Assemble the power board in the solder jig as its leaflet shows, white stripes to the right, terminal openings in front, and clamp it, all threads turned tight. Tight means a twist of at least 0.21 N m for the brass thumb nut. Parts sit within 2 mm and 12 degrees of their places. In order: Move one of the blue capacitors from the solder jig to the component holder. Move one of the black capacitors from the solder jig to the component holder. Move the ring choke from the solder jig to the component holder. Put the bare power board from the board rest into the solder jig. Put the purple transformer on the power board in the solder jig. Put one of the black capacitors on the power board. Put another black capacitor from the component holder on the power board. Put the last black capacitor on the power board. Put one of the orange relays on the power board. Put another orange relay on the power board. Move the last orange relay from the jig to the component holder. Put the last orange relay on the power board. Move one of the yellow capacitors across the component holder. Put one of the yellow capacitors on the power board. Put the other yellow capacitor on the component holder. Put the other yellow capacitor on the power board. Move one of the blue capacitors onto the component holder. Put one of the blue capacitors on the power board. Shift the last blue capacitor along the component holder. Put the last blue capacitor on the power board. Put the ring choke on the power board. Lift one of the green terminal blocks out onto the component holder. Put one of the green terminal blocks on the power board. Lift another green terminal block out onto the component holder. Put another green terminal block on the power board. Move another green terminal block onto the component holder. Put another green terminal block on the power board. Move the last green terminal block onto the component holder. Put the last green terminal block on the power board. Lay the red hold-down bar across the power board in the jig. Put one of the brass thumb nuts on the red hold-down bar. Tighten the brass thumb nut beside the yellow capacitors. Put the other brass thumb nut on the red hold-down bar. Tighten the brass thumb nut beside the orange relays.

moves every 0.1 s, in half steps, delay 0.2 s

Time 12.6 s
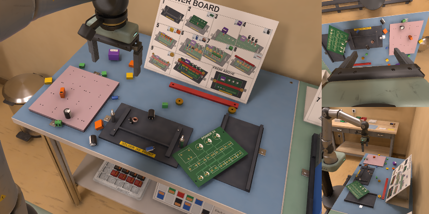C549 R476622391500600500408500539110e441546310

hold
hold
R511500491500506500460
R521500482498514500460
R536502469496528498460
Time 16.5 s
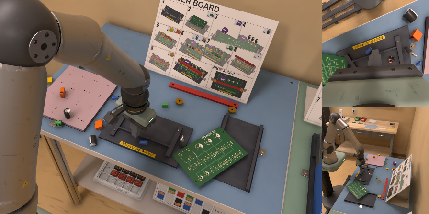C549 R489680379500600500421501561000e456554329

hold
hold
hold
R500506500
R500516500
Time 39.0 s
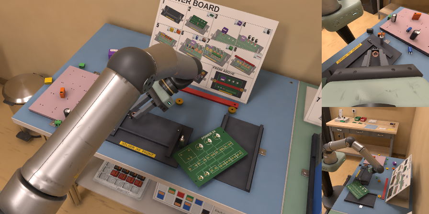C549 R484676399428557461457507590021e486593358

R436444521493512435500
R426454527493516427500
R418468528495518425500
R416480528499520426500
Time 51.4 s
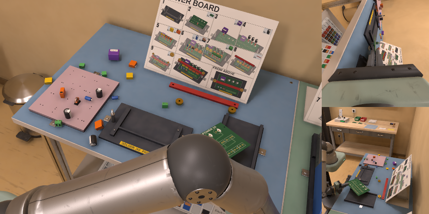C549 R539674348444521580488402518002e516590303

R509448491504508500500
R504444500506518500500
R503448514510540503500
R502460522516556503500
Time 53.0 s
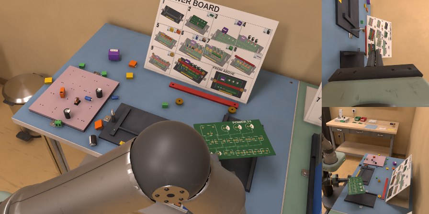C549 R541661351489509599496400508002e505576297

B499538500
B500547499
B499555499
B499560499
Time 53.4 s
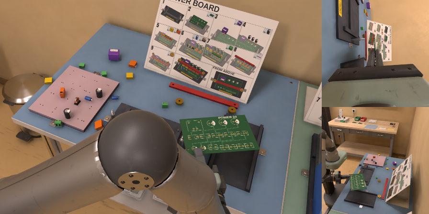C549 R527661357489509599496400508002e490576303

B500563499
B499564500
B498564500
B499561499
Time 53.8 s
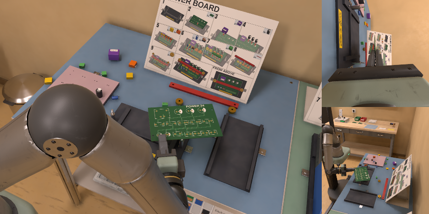C549 R505661366490509599496400508002e471576311

B500556499
B499549500
B499541500
B500532499
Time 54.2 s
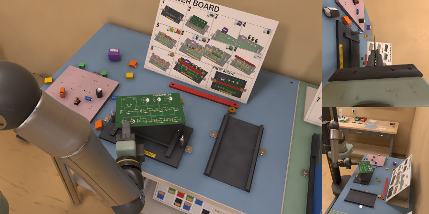C549 R478661377490509599496400508002e441576323

B499521499
B499510500
hold
hold
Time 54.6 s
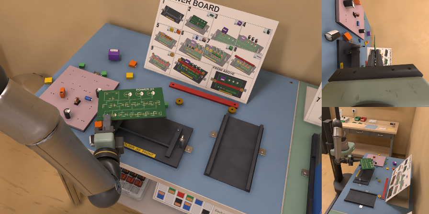C549 R468660380490509599496400508002e432576326

hold
hold
R500494500
R500488500
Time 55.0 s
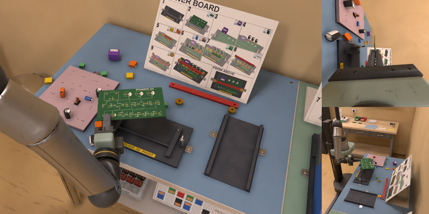C549 R469661380490509599496400508002e432576327

R500482500
R500474500
R500464500
R502460500502506500500
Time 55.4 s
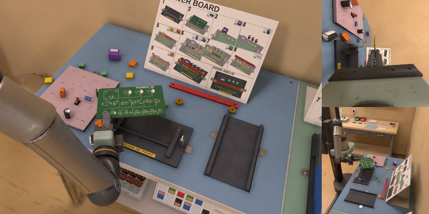C549 R469657380490509599496400508002e429573327

R514472505508528501500
R525492510514550503500
R527528510516550503500
R524560506512542501500
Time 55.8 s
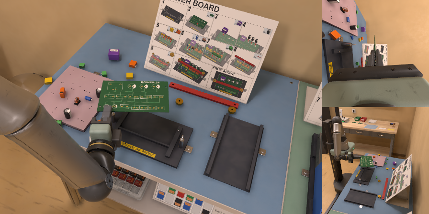C549 R471651382510503599498400504002e424568326

R518578503508532501500
R510580503504522498500
R504570502502512498500
R502558500502506500500
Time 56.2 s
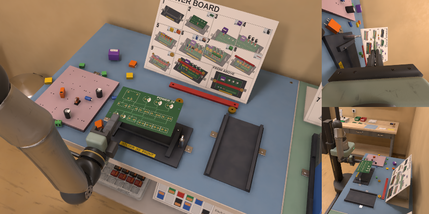C549 R475664382533497594499400497002e432576327

R500548500
R500544500500502500500
R500536500
R500528500
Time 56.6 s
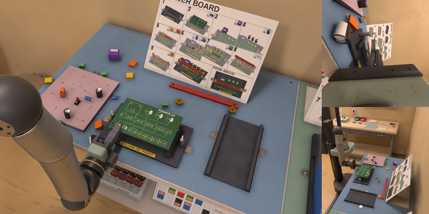C549 R476677383538496593499400496002e442588327

R500520500
R500514500
R500506500
hold
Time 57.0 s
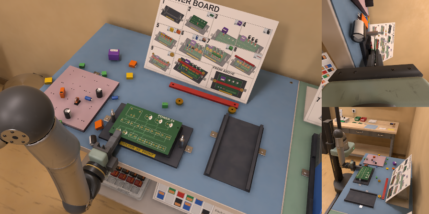C549 R476683383538496592499400496002e445594328

hold
R502496500492500501500
R504492500486500505500
R502494500490500503500
hold
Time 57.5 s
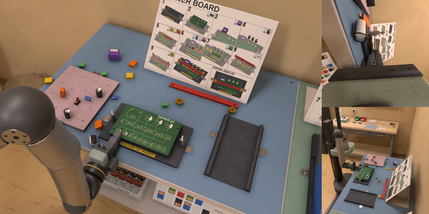C549 R476683383538501592500400501002e443591329

R500504500
R500504500
R500506500500500500500
R500506500
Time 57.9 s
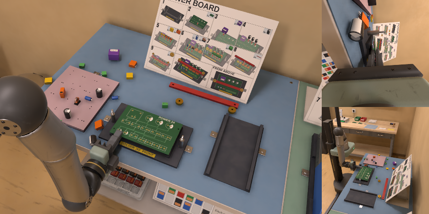C549 R476683383538504592501400504002e443591329

R500504500
R500504500
hold
hold
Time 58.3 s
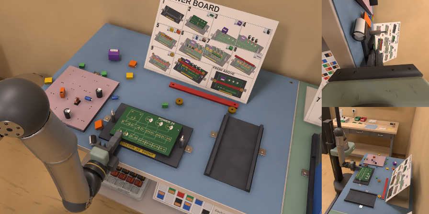C549 R476684383538504592501400504002e444592329

hold
R500498500500500500510
R500496500500500500506
hold
hold
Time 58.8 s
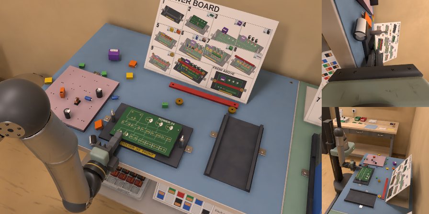C549 R476684383538504592502400504012e443592329

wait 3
R500500498
R498500496
R497500492
R495502490502500498500
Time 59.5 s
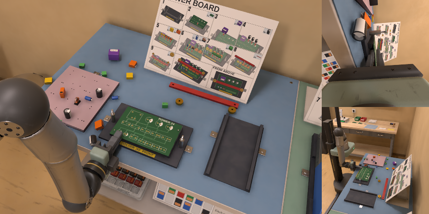C549 R476684382538504592501400504006e443592329

R497504492506500496500
R497506492506500498500
R495504486
R491500479498500500500
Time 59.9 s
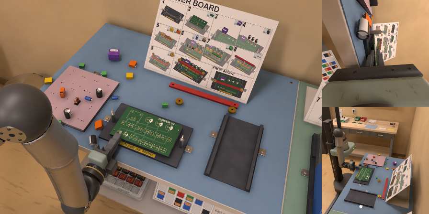C549 R475685381538501592500400501006e445593328

R488492471488500505500
R486482469475500510500
R486466471459498517500
R488458473448500522500
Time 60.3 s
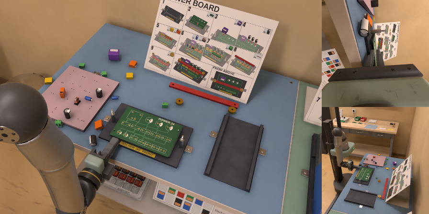C549 R473684375538508592503400507006e443591326

R493468481463500515500
hold
hold
hold
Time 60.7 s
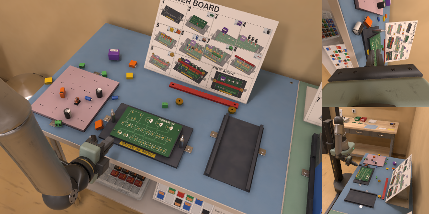C549 R471677370535538586514407535006e425569330

R497492512500502502540
R496482528500502506540
R495472548497502510540
R493464564495504516520
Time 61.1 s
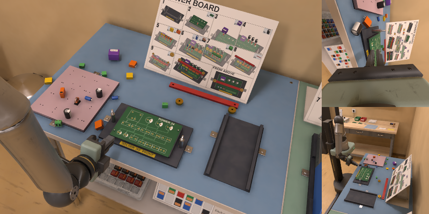C549 R471675373535539585517408535035e422567331

R492458586494508522500
R490456604494510526500
R488460611492510529500
R486464613492512533500
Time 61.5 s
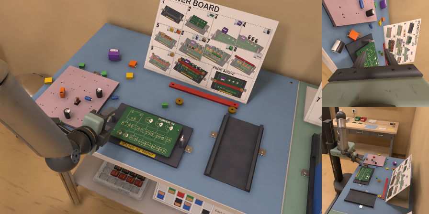C549 R469668389533546583530412537055e412560336

R488472615491514535500
R488478613490514533500
R488484603490516531500
R489488593492516529500
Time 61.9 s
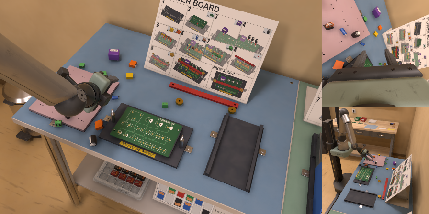C549 R466660417526561575557428539055e400555344

R492494582492514525500
R493496572492514522500
R493498570492514522500
R493502570490514523500
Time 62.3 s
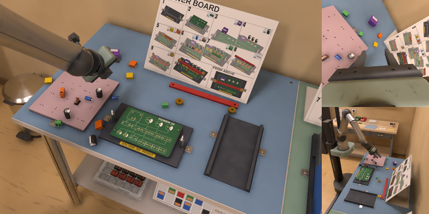C549 R464658436521570568574443536055e400558352

R493506572490516523500
R490508576490518523500
R492514586488520527500
R491520594486524531500
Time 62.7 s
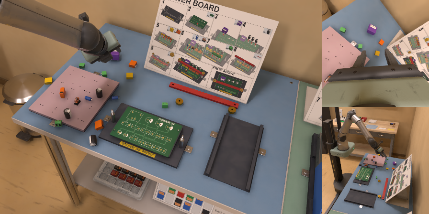C549 R463659450516577562585458531055e399561362

R489534595482528533500
R489546591480530533500
R492556576482528529500
R496556554486524523500
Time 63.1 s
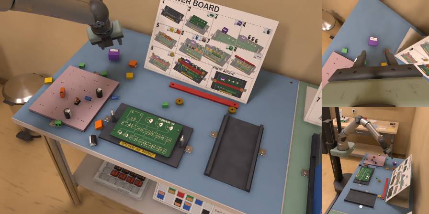C549 R461665470506587549597483518055e396574383

R498546528491516513500
R499536512495510508500
R500522504498504504500
R500514502500502502500
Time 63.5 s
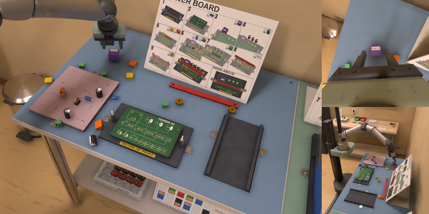C549 R460676480500592539600499504055e399592397

R500506502
hold
hold
hold
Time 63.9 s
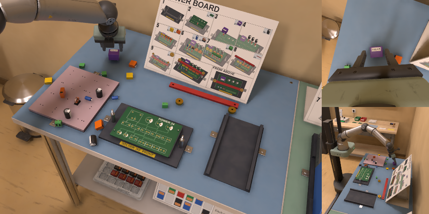C549 R460679481499592539600500503055e399595398

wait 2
R502506500
R502512500
R504522502
R504528502
R502528500
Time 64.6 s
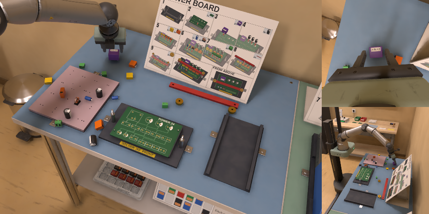C549 R460682481499592539600500503055e400596399

R500522500
R500516500
R500510502
hold
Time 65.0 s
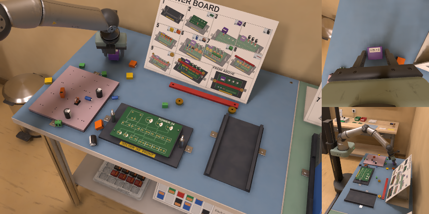C549 R460686481499592539600500503055e401598399

hold
R500500500498500500460
R500500500498500500460
R500500500500500500460
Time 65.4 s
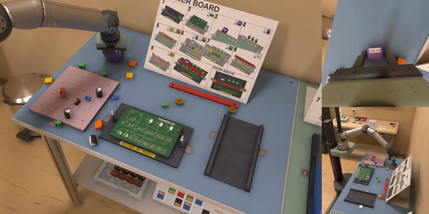C549 R460687481499592538600500503044e401599400

R500500498500500500490
R500500498500500500490
R500500500500500500490
hold
hold
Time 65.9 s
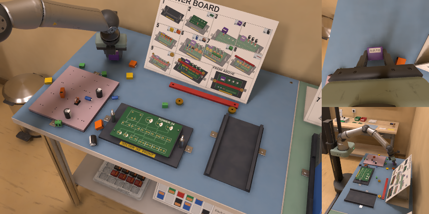C549 R460687481499592538600500503042e401599400

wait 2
R500494500500496498500
R500488496498492496500
R503480488494478494500
R508476477489462489500
R515474457485446485500
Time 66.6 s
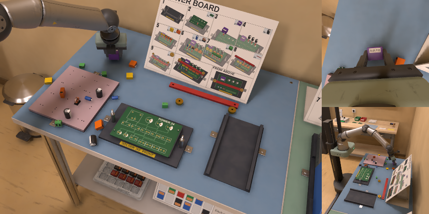C549 R460686481499593538600498506042e401599400

R518474439483434483500
R525478426483428485500
R528484420481426489500
R528488414481426491500
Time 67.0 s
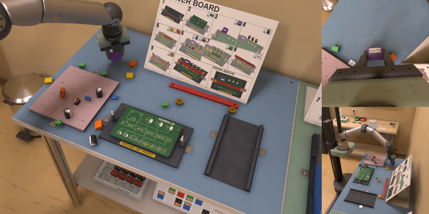C549 R464680470497597525586490550042e404594395

R528490412482424493500
R529492410484424497500
R531494410484424501500
R531496408484424503500
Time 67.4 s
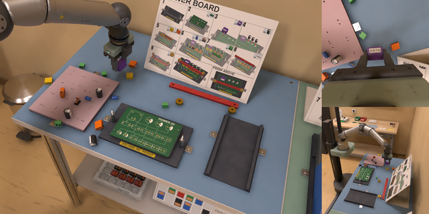C549 R470678451494599509543495590042e409590389

R529496410486426505500
R529498410487426507500
R528500412487424511500
R530502414487424515500
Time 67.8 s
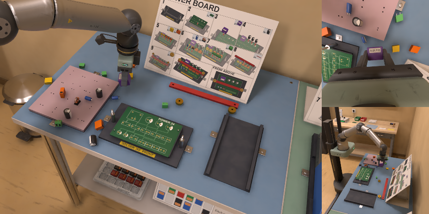C549 R477677431490599493487506599042e415588382

R528504418487426517500
R526506424489428519500
R521508433488430521500
R518510449491438519500
